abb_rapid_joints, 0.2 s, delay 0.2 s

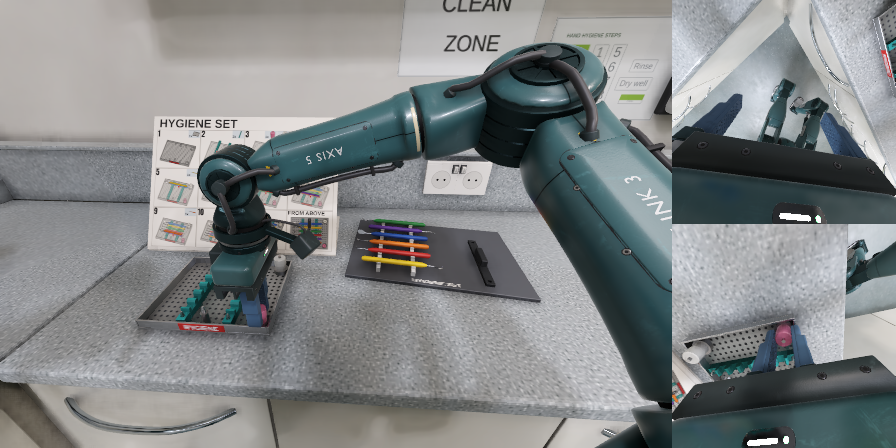R joints 123 14 -115 94 -58 74 1, 437 -20 914, 0 0 -100, -92 39 0, 21. L joints 154 60 -116 122 -49 100 -104, 299 246 1045, 1 0 -100, 30 -96 0, 110. Torso joints 262. Base. Head -19 28. Camera 115 -30 1218, 83 -29 -47, -33 -94 0
T_ROB_R: MoveAbsJ [122.7,13.6,-115.4,93.6,-58.0,73.5,1.1], vmax, fine, tool0;
T_ROB_R: g_MoveTo 20.7;
T_ROB_L: MoveAbsJ [153.7,59.9,-116.4,122.3,-49.3,100.2,-104.0], vmax, fine, tool0;
T_ROB_L: g_MoveTo 110.0;
Set_torso [261.8];
Set_base [0.0,0.0,0.0];
Set_head [-19.4,27.8];

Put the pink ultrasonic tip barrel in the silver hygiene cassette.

T_ROB_R: MoveAbsJ [122.6,13.7,-115.6,94.0,-58.3,73.1,1.3], vmax, fine, tool0;
T_ROB_R: g_MoveTo 36.0;
T_ROB_L: MoveAbsJ [153.7,59.9,-116.4,122.3,-49.2,100.3,-104.0], vmax, fine, tool0;
Set_base [0.1,0.0,0.0];
